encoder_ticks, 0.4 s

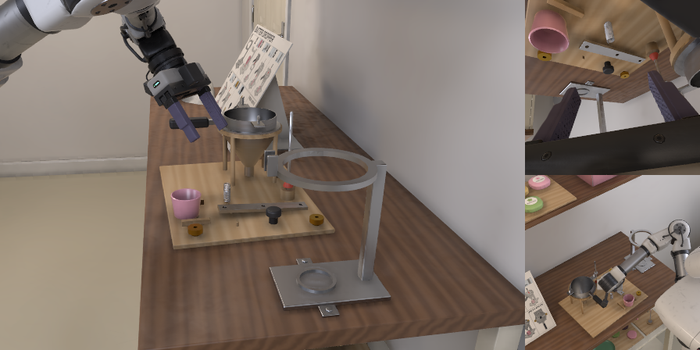R joints 44 118 -88 135 -96 98 -47, 641 61 151, 46 -41 -79, 67 75 1, 78. Torso joints 632. Camera 554 -842 429, 19 90 -38, 98 -20 2
2546,3394,1051,3581,951,3159,1509,78,632

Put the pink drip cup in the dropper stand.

2444,3388,891,3685,916,3248,1811,78,632
